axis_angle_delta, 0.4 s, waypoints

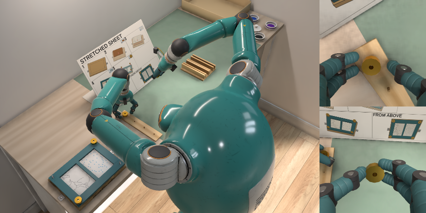R 430 -232 981, 50 5 -86, 9 -100 -1, 17, tips 0 -16 145, 12 16 146, -12 19 146. L 486 -60 826, 1 1 -100, -55 -84 -1, 40, tips 0 29 145, 12 -28 146, -12 -28 146. Base. Camera -294 601 1990, 43 -51 -74, -77 -63 -2

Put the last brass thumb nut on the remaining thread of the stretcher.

right position: 0.0 0.0 0.0; gripper: 0.2; thumb: 0.0 2.0 -0.9; index: 0.0 -1.4 -0.5; middle: 0.0 -1.7 -0.6
left position: 0.0 0.1 0.0; rotation: -0.19 -0.66 0.73 0.1; gripper: 3.1; thumb: 0.0 -0.4 0.0; index: 0.0 0.4 0.0; middle: 0.0 0.5 0.0
base: 0.0 0.0 0.0
